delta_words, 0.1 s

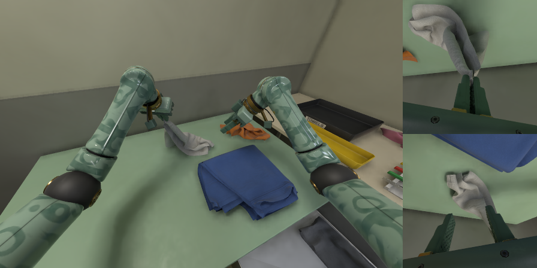R 100 311 451, -56 79 23, -37 1 -93, 51. L -149 286 472, 7 83 55, -99 0 13, 3. Base. Head -8 38. Camera 1294, 0 62 79, 100 0 0

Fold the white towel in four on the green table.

R up 5 near 16 tipaway 1 tipleft 3 L left 7 up 31 near 8 tipaway 2 cw 6 open 1 B500500500
